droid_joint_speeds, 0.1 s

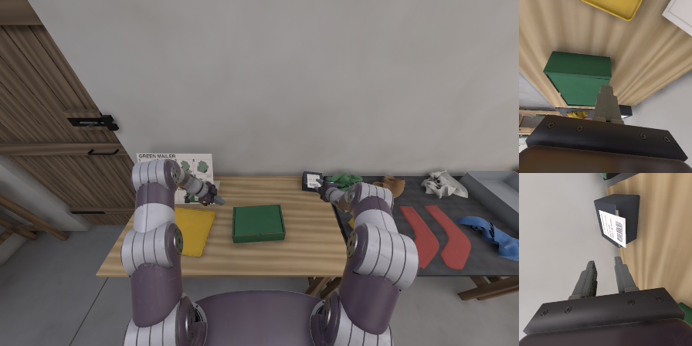R joints 24 40 49 59 -51 -40 -54, 653 -327 164, 88 16 -45, -46 8 -88, 34. L joints 13 54 4 85 -133 -48 42, 548 179 155, 12 -53 -84, 99 5 11, 0. Torso joints 767. Base. Camera 26 -1 848, 73 -1 -69, -1 -100 0

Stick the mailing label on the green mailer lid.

[0.01, 1.02, 0.02, -0.86, 0.49, -0.68, -0.64, 0.67, 0.00, 0.00, 0.00, 0.00, 0.00, 0.00, -0.01, 1.00, 0.002, 0.000, 0.000, 0.00]
